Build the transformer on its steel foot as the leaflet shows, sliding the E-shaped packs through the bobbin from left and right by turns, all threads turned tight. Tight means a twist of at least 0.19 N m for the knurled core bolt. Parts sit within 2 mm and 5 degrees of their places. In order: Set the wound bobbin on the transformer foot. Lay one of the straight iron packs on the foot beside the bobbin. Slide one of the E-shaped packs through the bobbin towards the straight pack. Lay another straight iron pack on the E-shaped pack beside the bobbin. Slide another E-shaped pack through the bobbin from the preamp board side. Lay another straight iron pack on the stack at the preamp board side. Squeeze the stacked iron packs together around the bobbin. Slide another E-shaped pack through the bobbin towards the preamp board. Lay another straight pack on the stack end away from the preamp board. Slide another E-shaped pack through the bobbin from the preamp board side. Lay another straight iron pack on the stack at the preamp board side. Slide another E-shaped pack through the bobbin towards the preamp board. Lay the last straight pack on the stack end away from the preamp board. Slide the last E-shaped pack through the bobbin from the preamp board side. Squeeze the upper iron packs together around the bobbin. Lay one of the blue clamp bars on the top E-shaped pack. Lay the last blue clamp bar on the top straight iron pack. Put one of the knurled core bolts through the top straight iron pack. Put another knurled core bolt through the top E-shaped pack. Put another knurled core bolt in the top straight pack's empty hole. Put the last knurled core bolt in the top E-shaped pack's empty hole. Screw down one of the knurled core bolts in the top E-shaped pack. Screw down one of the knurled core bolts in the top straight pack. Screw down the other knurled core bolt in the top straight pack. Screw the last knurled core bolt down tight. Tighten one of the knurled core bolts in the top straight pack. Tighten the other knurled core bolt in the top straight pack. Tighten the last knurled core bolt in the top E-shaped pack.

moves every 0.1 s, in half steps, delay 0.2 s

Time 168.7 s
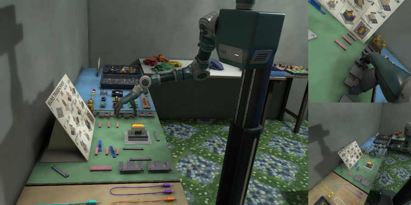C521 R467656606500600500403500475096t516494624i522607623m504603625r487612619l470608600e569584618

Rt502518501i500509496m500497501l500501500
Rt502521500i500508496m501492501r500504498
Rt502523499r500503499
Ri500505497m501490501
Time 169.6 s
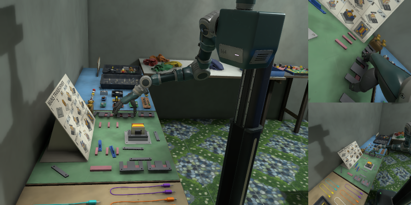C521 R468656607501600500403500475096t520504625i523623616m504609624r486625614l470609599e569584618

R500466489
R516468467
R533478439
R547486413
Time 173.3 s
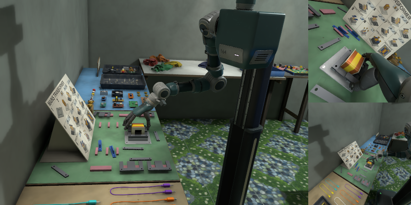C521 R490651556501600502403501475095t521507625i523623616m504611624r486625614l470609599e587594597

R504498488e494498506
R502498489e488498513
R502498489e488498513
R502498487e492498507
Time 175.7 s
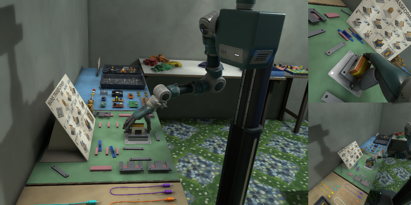C521 R491652549501600502403501475095t521507625i523623616m504611624r486625614l470609599e585595595

Rm500509497
R500502500t497499500m500504499
R500502500t497491498m500498501
Rt497485497m500496502
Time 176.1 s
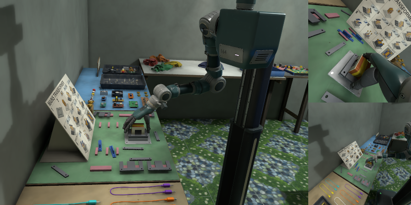C521 R491652549501600502403501475096t517506627i523623616m504620621r486625614l470609599e585595595

Rt498490498i501502499
Rt500499500i500500499
Rt501505501i500499500
Rt500503500
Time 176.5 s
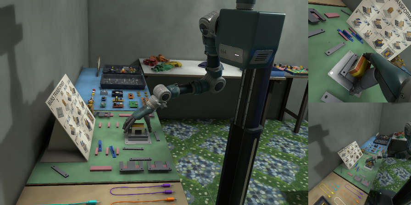C521 R490652549501600502403501475096t514493625i523624615m504617623r486625614l470609599e585595595

Rt499497499i500499501
Rt498494498
R501496497t499495499m500500501
R502482499t499497499i500501499
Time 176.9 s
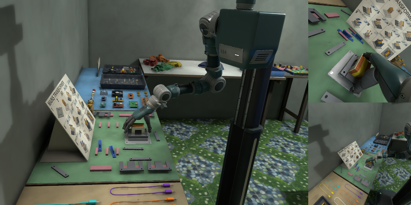C521 R490652549501600502403501475096t514495625i523623616m504617623r486625614l470609599e585595595

R501466502t499498500i500502499
R499446509t499497499i500501499
R499436515
R499442515i500501500
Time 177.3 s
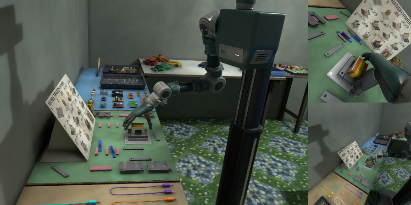C521 R490647550501600502403501475096t513491624i523624615m504617624r486625614l470609599e585594596

R500458511t500499500i500499501
R499478504i500499501
Ri500501500
Ri500501499
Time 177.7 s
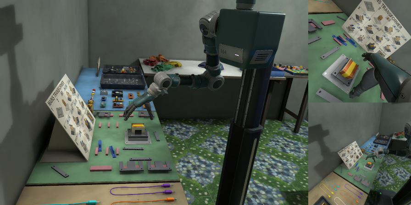C521 R490636553501600502403501475096t512488623i523623615m504617624r486625614l470609599e584593601

hold
Ri500502499
Ri499501499m500492501r500498501
Rt501500500i496495503m500463498r500481506l500493504
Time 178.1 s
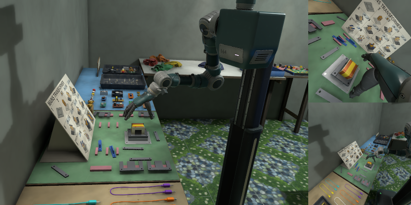C521 R490636553501600502403501475096t512488623i523621617m504617624r486625614l470609599e584593601

Rt502500500i493488506m501438479r502434497l503466508
Rt503500500i494487505m502441454r504421466l508437489
Ri496490504m502468459r504445447l508442458
Rm501491477r502482458l507471457
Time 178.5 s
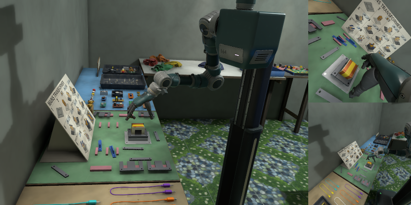C521 R490636553501600502403501475085t514488623i517613621m505563612r487575618l472583609e583593601

Rm500498493l502495475
Rm500499495l500500493
Rm500500496
Rl500500498
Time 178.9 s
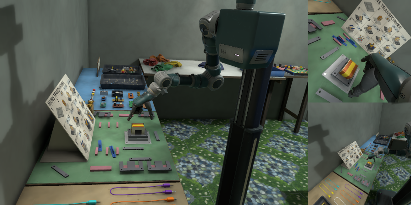C521 R490636553501600502403501475071t515488623i515606624m506543578r490540567l479538564e584593601

hold
Rl500500498
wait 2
R515486501t500509501i500497501l500501499
R536474504498502501500t500514502i500492502
R567478508498506501500t500515499i500489502
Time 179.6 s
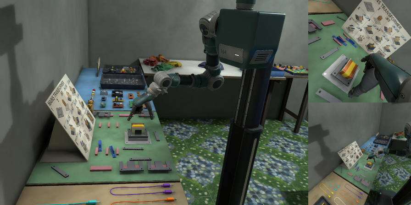C521 R490636553501600502403501475071t515488623i515606624m506544575r490540566l478538561e584593601

R589496510498508501500t500513492i500487499e585458518
R591528510498508501500t500512484i500489494e580448528
R576558509498506501500t500510485i500490488e556452531
R544578503t501510490i501490484e526476514
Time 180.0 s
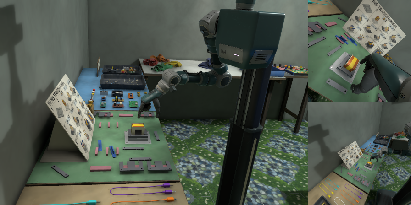C521 R502633554501600501402501478047t515506622i515592626m506544575r490540566l478539560e596587603

R515582499500502500500t501512496i501490488e504502494
R501568496t501507498i502490494
R499544496t500503500i501491499e487508500
R499520498i501495500
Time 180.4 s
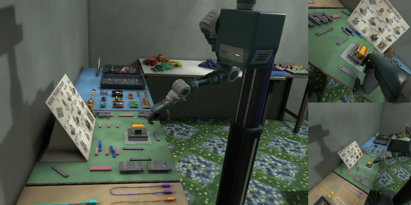C521 R513647556500600500402500482025t516520607i516577609m506544575r490540566l478539560e604582605

R500506500i500497500
hold
Rt500499499
Rt501504498i501494498m500500498r500500498l501500498
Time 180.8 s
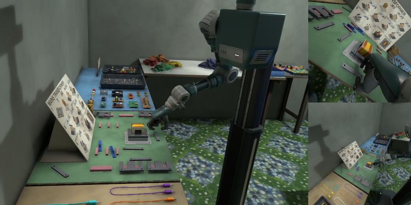C521 R513653555500600500402500482018t516524607i517569608m506544574r490540566l478539560e602583605

Rt500501500i500499500m501500500r500500499l501500500
Rt501504499i501497499m500500499r500500499l501500499
Rt500500501i499503501m500500501r500500501l500500501
hold
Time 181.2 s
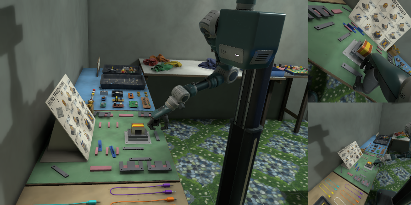C521 R513653555500600500402500482014t517526606i518566607m506543574r490540565l479539559e603583605

hold
hold
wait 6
R502512489
R503526480e489510493
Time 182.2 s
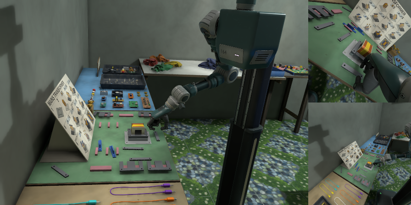C521 R513653556500600500402500482015t517526606i517568608m506543574r490540566l479539560e603583605

R503532480e480508503
R500532487
R500524494
R501514497
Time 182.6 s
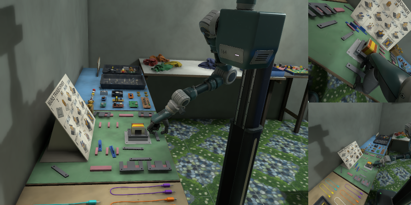C521 R513659552500600500402500482015t517526606i517568608m506543574r490540566l479539560e601584604

R501508497
hold
hold
hold
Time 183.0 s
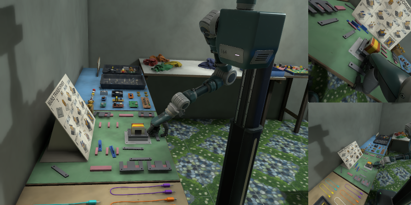C521 R513661552500600500402500482015t517526606i517568607m506543574r490540566l479539560e600585603

hold
hold
Rt501505500i501495501
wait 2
Rt500502500i500495500
R504502499i500495500
